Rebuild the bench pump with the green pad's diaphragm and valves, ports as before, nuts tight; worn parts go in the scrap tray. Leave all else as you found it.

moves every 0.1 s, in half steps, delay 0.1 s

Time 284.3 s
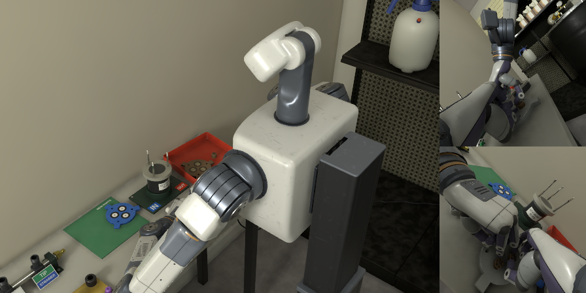C537 R484802562500600500412500547005t518531607i519560609m506544566r491540558l479539553e553728615 L481800553535575556460566437000t521456580i517449625m506456574r490460566l478461559e448753436

R498492501t502518489i502481487m500501498r499501499 Li501507498
R498492501t502514492i499485490m500501498r499501498l500501499 Li501508498
R498494501t502510494i501487492 Li501509497
R498494501m500501499r500501499l500501499 Li502510496
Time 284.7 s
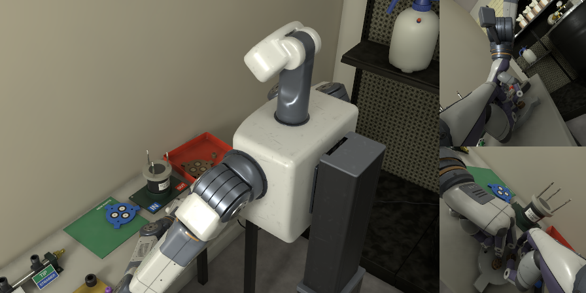C537 R484800562500600500412500547006t519531608i518560609m506545563r490541556l478541551e553728615 L481800553535575556460566437000t521456580i516448626m506456574r490460566l478461559e448753436

R498490501r500502499l500501499
R500490500 Li502511496
Li502515494
Li502513495
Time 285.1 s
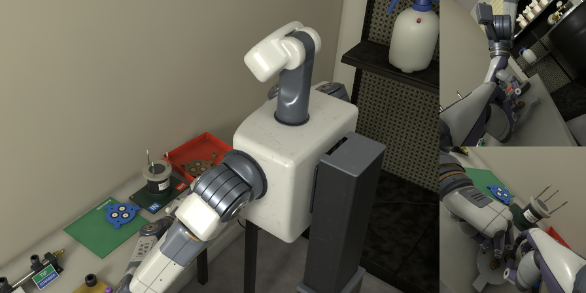C537 R484798562500600500412500547006t519532607i521560609m506545562r490543555l478542550e553727616 L481800553535575556460566437000t521456580i517448626m506456574r490460566l478461559e448753436

R497500500 Li502513495
Li502514495
R498500501
Li502513495
Li503514495
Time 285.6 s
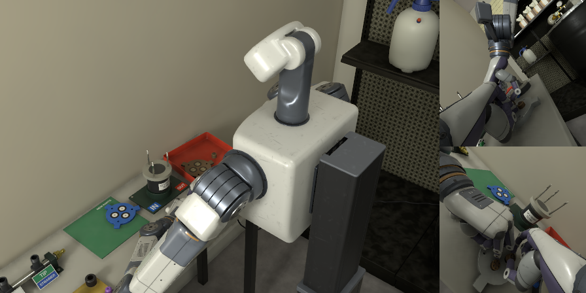C537 R484798562500600500412500547006t519532607i521560609m506545562r490543555l478542550e553727616 L481800553535575556460567437000t521456580i517449625m506456574r490460566l478461559e448753436

R498502501 Li502513495
hold
Li501513495
hold
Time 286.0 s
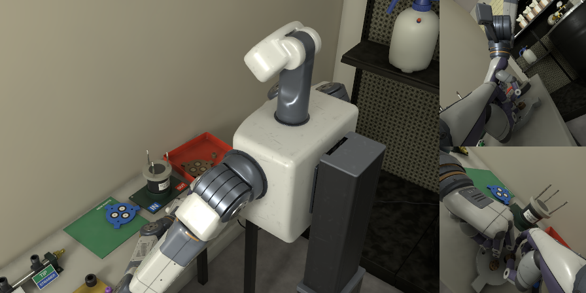C537 R484798562500600500412500547006t519532607i521560609m506545562r490543555l478542550e553727616 L481800553535575556460567437000t521456580i517451625m506456574r490460566l478461559e448753436

hold
R500484503t499509495i499490494e497486505 L500514500i501512495
R498468507t500507496i499492495 L501510502
R496460529500504500500t500506496i500493496l500500501 L502506506
R494462552500506500500t499505496i501493496 L503502510i501510496
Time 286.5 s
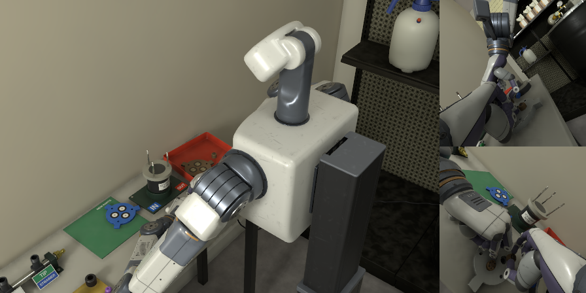C537 R484795562500600500412500547006t519532607i518560609m506545562r490543555l478542550e553724617 L482799553535575556460566437000t521456580i518455624m506456574r490460566l478461559e448752437

R495474578500508500500t499504497 L503498510i501510496
R495488593500510500500e543458523 L502496509
R493498603500512500500i501494497 L502488506
R491502604500512500500t499503498m500500501 L503478503
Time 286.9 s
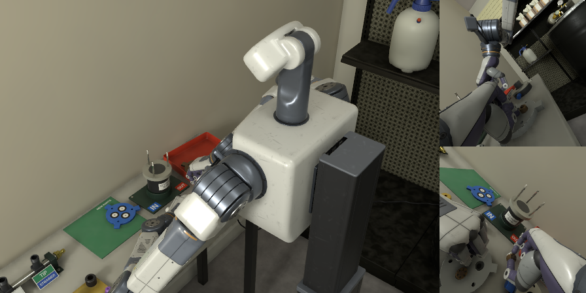C537 R483789577500600500415500552006t519532607i518560609m506545562r490543555l478542551e561716622 L482798555535576555460566436000t521457581i519459622m506456574r490460566l478461559e447752438

R493506603500512500500r500500501l501500500 L500472500i498497501
R493506603500512500500 L499470498i499499500
R494508602500512500500e522476507 L496470495500506500500i498494502
R494508605500512500500 L495472494500512500500i499495502
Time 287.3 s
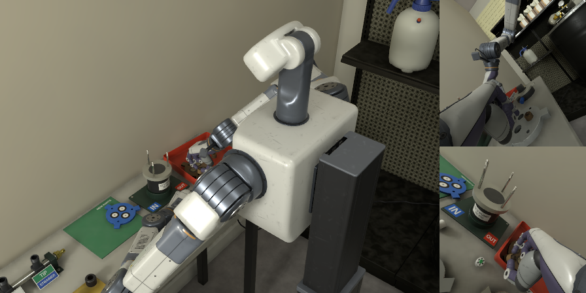C537 R481790600500600500420500560006t518531607i518560609m506545563r490543556l478542551e569711624 L482793555535576555460566436000t521457581i518457623m506456574r490460566l478461559e444749438

R491506604500512500500m500499501l500500501 L491488489500520500500i499495502e479482510
R493508600500512500500 L487502485500524500500i500498501
R494514595501510502500r500499501 L487512485500526500500i500499500
R496520582501508502500t499503497 L490514485499524498500
